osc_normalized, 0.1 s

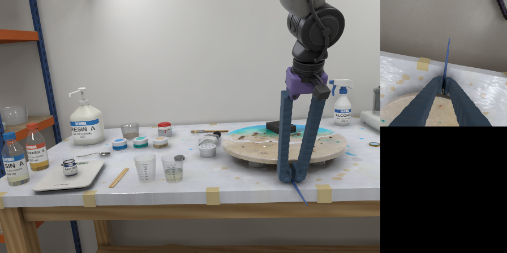R 97 -858 29, 28 -25 -93, 66 75 0, 4. Camera -367 -152 382, 76 -60 -24, -63 -77 -7

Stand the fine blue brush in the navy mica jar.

[-0.008, 0.005, 0.017, 0.000, 0.000, 0.000, 0.95]
